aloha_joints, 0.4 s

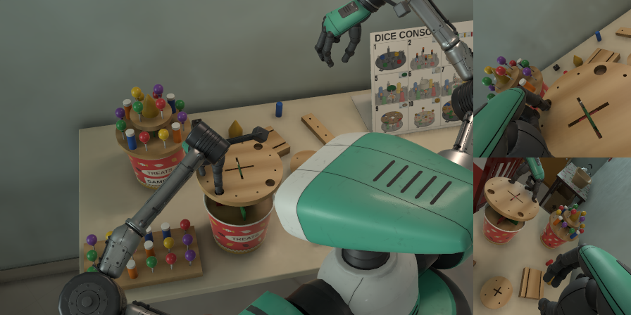R joints 143 72 -91 82 124 -99 -38, 479 -370 357, -1 0 -100, 49 87 -1, 22, tips 15 28 125, 24 65 126, 7 65 126, -10 40 66, -22 40 59. L joints 114 38 -74 116 80 -81 52, 483 5 241, -4 -5 -100, -88 47 1, 57, tips 14 3 125, 16 -95 127, 6 -44 65, -10 -45 114, -21 -40 52. Torso joints 143. Base. Camera -137 486 1126, 51 -45 -73, -66 -75 0
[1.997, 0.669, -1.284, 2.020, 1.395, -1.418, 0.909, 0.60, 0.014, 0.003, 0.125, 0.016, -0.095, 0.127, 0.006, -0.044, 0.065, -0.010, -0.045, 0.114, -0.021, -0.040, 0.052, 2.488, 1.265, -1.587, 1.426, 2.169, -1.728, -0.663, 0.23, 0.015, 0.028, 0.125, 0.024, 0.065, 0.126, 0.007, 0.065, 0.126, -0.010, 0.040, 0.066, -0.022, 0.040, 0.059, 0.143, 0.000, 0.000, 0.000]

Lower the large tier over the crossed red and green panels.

[1.979, 0.677, -1.292, 2.036, 1.377, -1.404, 0.917, 0.44, 0.017, -0.037, 0.124, 0.017, -0.058, 0.126, 0.006, -0.044, 0.065, -0.011, -0.049, 0.117, -0.021, -0.040, 0.052, 2.488, 1.265, -1.588, 1.427, 2.169, -1.728, -0.662, 0.23, 0.015, 0.028, 0.125, 0.024, 0.065, 0.126, 0.007, 0.065, 0.126, -0.010, 0.040, 0.066, -0.021, 0.040, 0.059, 0.143, 0.000, 0.000, 0.000]
